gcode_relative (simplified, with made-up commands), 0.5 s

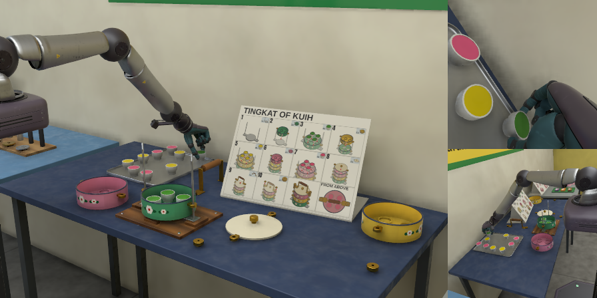R 796 -60 36, 20 -23 -95, 95 27 13, 23, tips 16 20 124, 15 72 125, 6 43 70, -10 40 62, -21 40 56. Base. Camera -697 -1315 659, 76 58 -30, 61 -80 -1

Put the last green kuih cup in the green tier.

G91 G1 X-59.1 Y-34.3 Z66.6 A0.0 B-0.3 C-7.5 S8.0
M100 (middle) 0.0 0.1 -4.3
M100 (ring) 0.1 0.5 -3.1
M100 (little) -0.9 1.1 -3.8
